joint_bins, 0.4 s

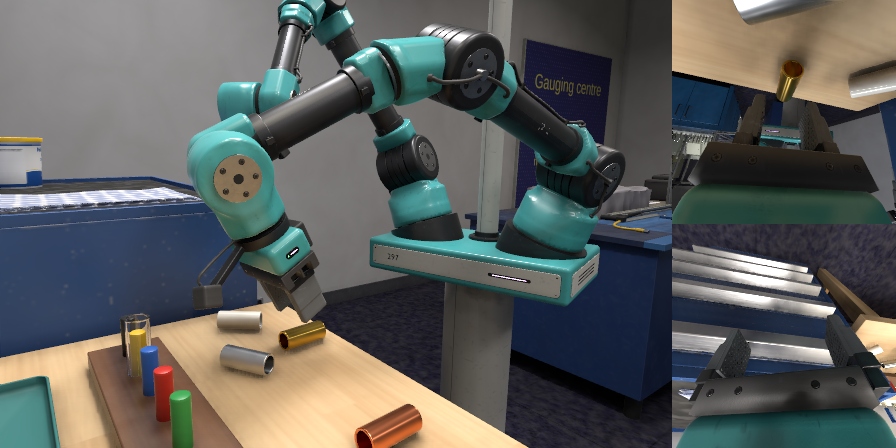R joints -1 21 125 -33 39 24, 500 -307 149, 0 0 -100, -8 100 0, 94. L joints -18 70 56 -13 90 -162, 703 42 62, -46 9 -88, -17 -99 -1, 44. Camera 1110 440 257, -76 -63 -17, -64 77 1

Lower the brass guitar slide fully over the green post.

128 128 128 128 128 128 255 129 131 129 128 124 128 87
